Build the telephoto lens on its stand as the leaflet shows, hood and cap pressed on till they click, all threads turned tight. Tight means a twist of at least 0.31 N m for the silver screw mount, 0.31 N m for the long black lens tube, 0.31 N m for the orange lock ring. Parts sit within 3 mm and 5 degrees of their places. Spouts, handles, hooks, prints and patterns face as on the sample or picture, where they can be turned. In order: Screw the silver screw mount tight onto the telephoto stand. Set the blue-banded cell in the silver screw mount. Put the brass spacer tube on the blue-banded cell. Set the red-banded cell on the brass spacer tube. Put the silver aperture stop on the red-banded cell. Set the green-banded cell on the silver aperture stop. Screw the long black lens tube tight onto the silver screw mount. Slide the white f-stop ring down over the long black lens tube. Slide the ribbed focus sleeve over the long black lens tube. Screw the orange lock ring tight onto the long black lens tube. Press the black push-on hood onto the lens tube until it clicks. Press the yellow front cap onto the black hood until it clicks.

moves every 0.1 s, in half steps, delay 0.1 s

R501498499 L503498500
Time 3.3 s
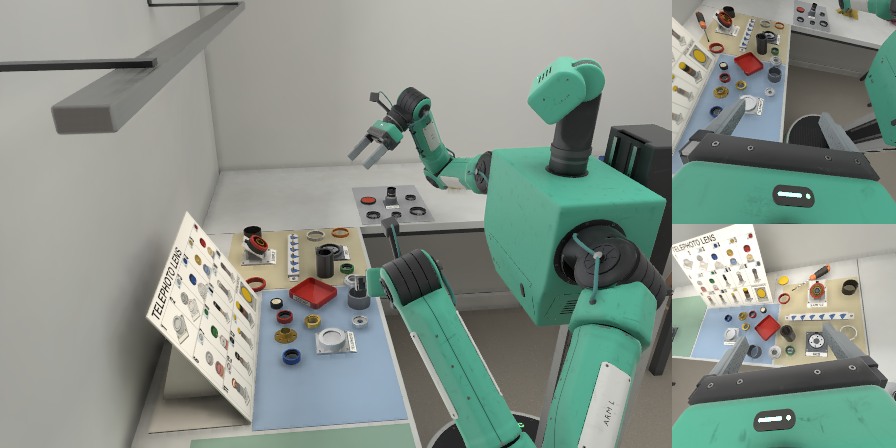C526 R515613583429564470471512595110e590646651 L526631460498557582600498504110e570660359

R501496499 L503496500
R503488500e500490500 L501490499e500492500
R504478499e500480500 L501480499e500482500
R504470499e500470500 L503470497e501470501
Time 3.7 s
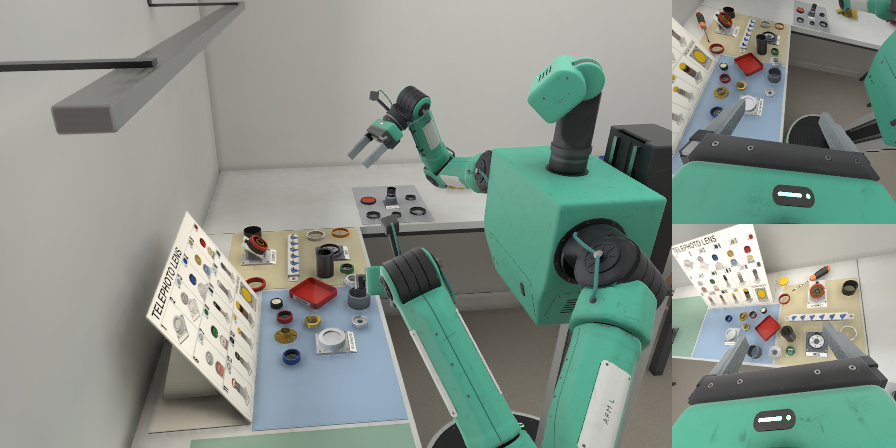C526 R515611583429564470471512595110e590645651 L526630460498557582600498504110e570660359

R503462497e500462500 L504460499e500464500
R501452499e500452503 L503452500e499456501
R503444500e500444503 L503446500e494452503
R503444500e500442503 L501446499e494450503
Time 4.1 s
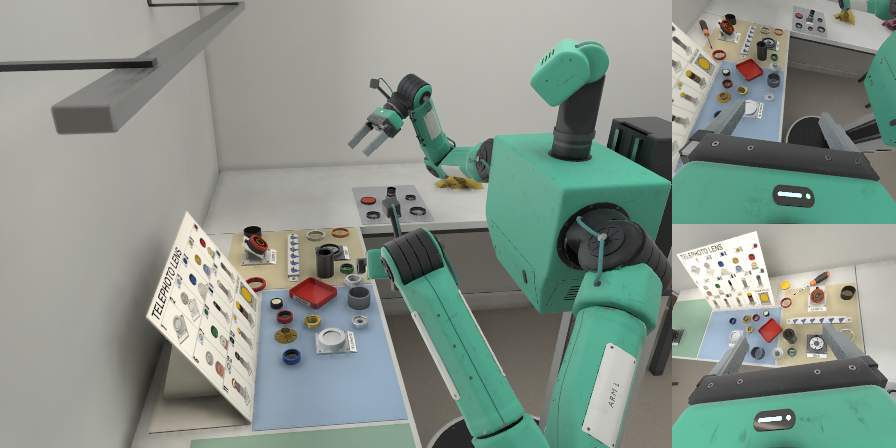C526 R515603582429564470471512595110e590637651 L526621460498557582600498504110e570652359

R503448500e500446503 L501448499e497452500
R501454499e501454501 L501454499e499456501
R501456499e500456500 L501456499e500458500
R501456499e500456500 L503456500e500458500
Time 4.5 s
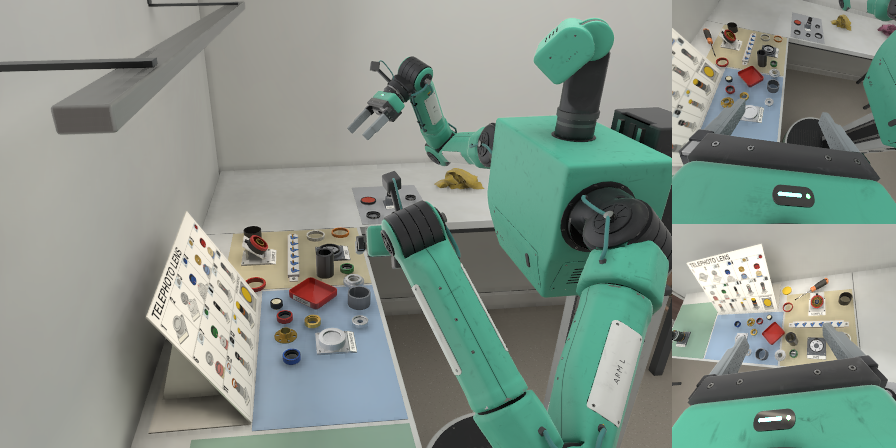C526 R515592583429564470471512595110e590626652 L526611460498557582600498504110e569642359

R504452499e500454500 L504454499e500456500
R504452499e500452500 L503452497e499456501
R504456499e500456500 L503456497e500458500
R501460499e500460500 L501460499e500460500
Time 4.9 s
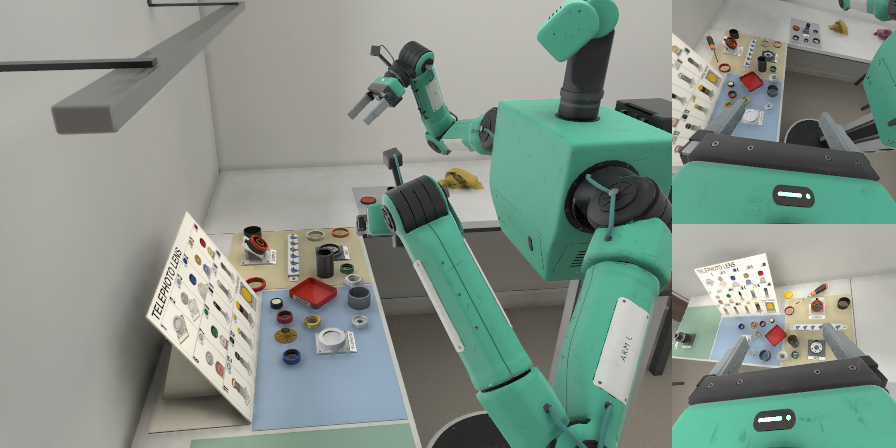C526 R516583582429564470471512595110e590617652 L526601460498557582600498504110e569632359

R501456499e500456500 L503458500e499460501
R503456500e500458500 L503458500e499458501
R503456500e501456501 L503456500e499458501
R504456499e501456501 L501456499e499458501
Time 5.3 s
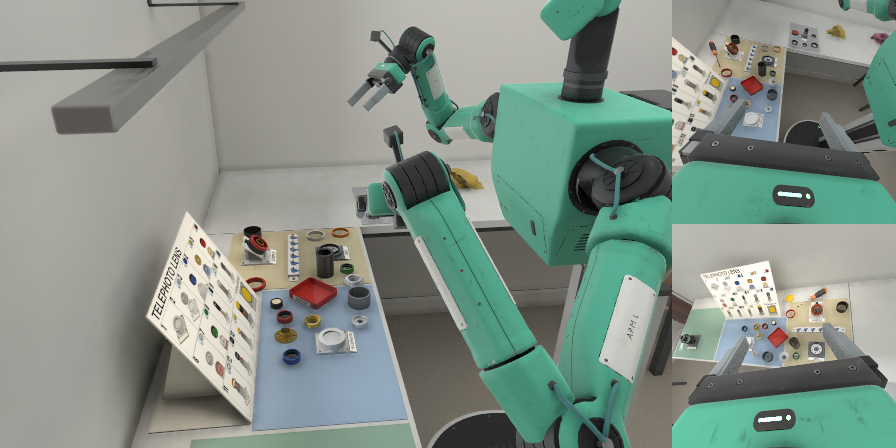C526 R515574583429564470471512595110e590608652 L526592460498557582600498504110e569623359

R503456497e501454501 L503454497e499458501
R503458497e500458500 L503458497e500460500
R501458499e500460500 L503460500e500460500
R503458500e500458500 L503458500e501460501
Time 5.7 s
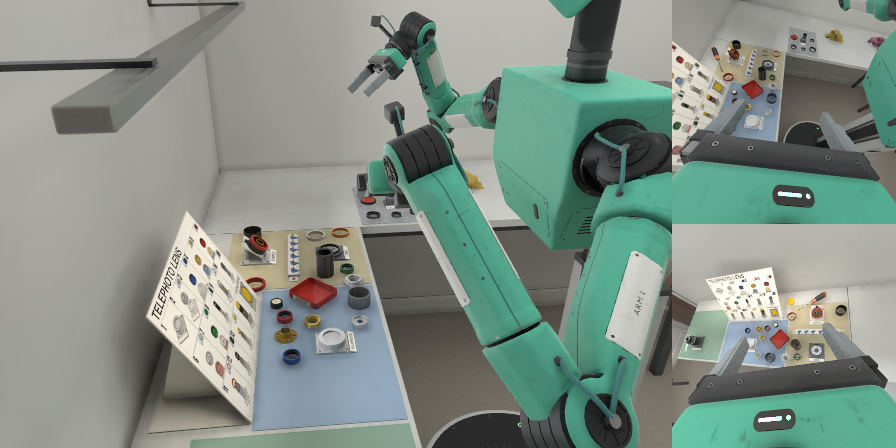C526 R515565582429564470471512595110e590599652 L526583460498557582600498504110e569614359

R503456500e500456500 L503456497e501458501
R504454499e500456500 L503456497e500458500
R504456499e500456500 L501456499e499458501
R503462497e501462499 L503462500e501460501
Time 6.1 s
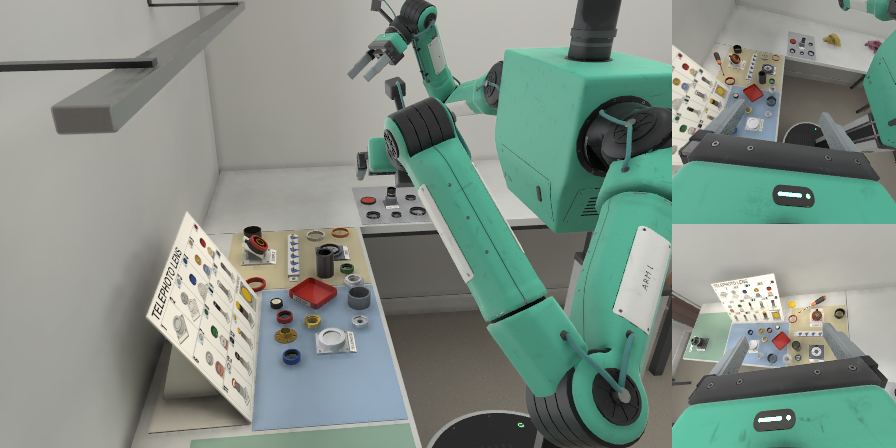C526 R515556583429564470471512595110e590590652 L526574460498557582600498504110e569605359

R501470499e502472496 L503470500e507466499
R503478500e502480496 L504480499e506478500
R504488499 Le501490501
L501496499
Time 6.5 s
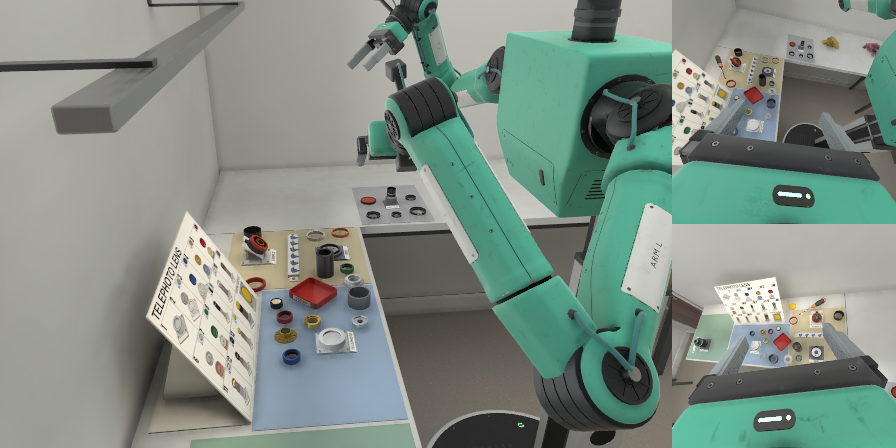C526 R515551583429564470471512595110e590584651 L526569460498557582600498504110e570598359

hold
hold
hold
hold
B505496500
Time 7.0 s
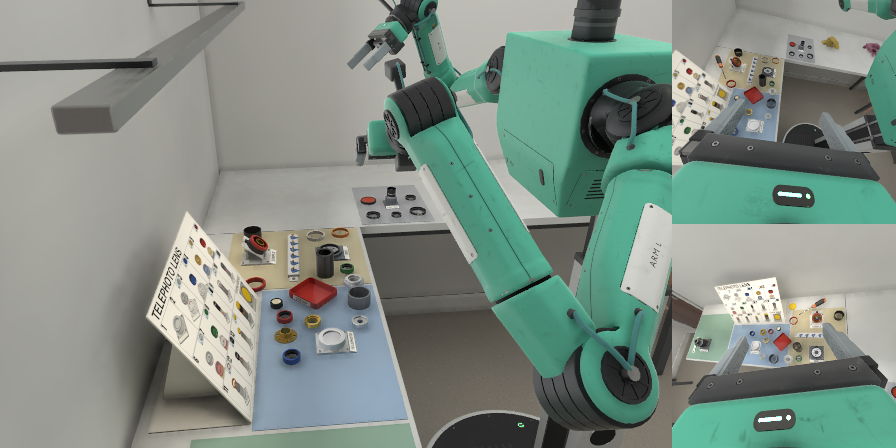C526 R515551583429564470471512595110e590584651 L526569460498557582600498504110e570598359

B514487500
B526477500
B535468499
B541462499
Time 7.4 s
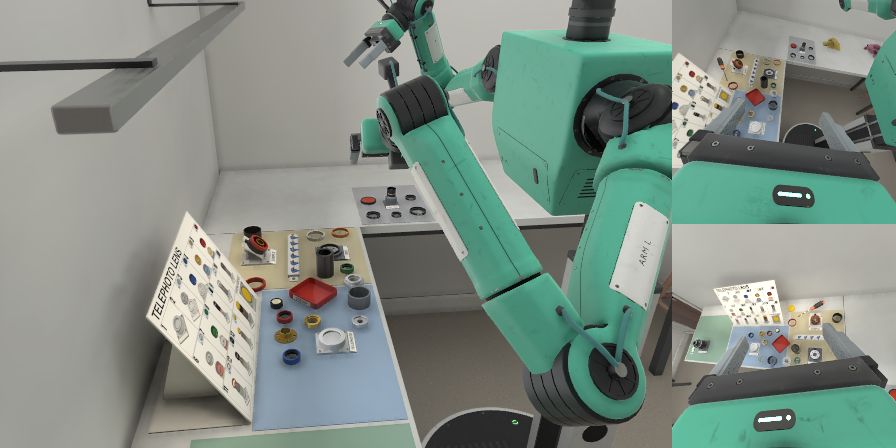C526 R511550585428563471471511595110e584584655 L521569463498557582600499504110e564598364

B544460499
B542462499
B537467499
L512496492 B528474500
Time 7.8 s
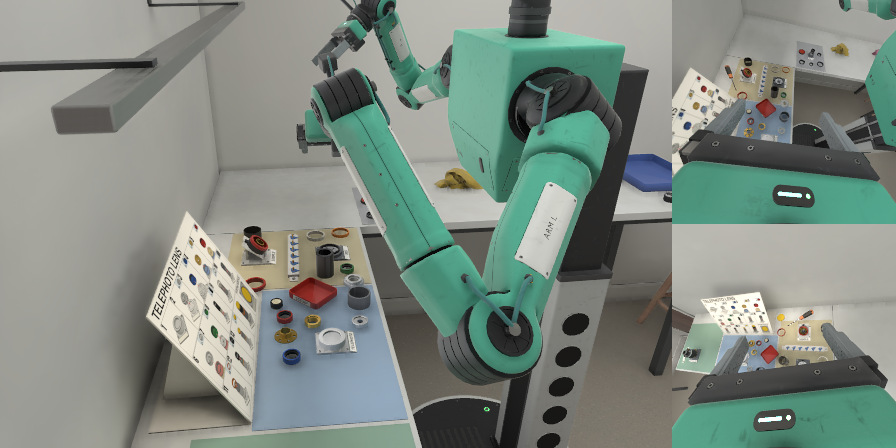C526 R487551604429564471472512595110e561584673 L497569482499557582600498503110e540598381

B518484500
hold
hold
hold
